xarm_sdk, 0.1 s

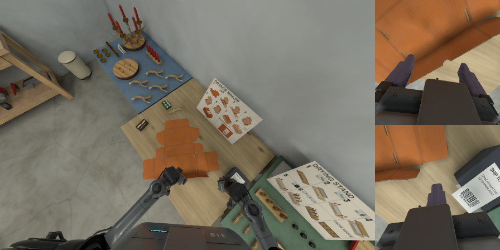R 188 -208 118, 19 10 -98, 18 -98 -7, 0. L 201 58 114, 0 -10 -100, -53 -84 8, 94. Base. Camera 216 3 965, 36 2 -93, 6 -100 0
right.set_servo_cartesian([188.5, -207.6, 118.1, -176.0, -12.0, 9.6])
right.set_gripper_position(0)
left.set_servo_cartesian([201.4, 57.8, 113.6, 175.4, -2.9, -32.2])
left.set_gripper_position(847)
base.move(0.0, 0.0, 0.0)

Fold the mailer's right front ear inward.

right.set_servo_cartesian([188.7, -207.8, 118.2, -176.0, -12.0, 9.6])
right.set_gripper_position(3)
left.set_servo_cartesian([200.6, 67.7, 113.3, 175.6, -5.6, -49.5])
left.set_gripper_position(850)
base.move(-0.2, -0.1, 0.0)
